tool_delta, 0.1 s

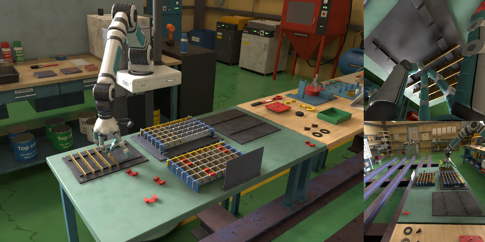R -290 660 1151, 0 100 0, -81 0 -59, 14, tips 0 -15 147, 113 -37 129, 9 12 147, -9 12 147, -113 -36 129. Base. Camera 703, 1 41 91, 100 -3 0

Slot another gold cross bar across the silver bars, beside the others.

R499500502500500500501t500500500i500500500m500500500r500500500l500500500 B500500500
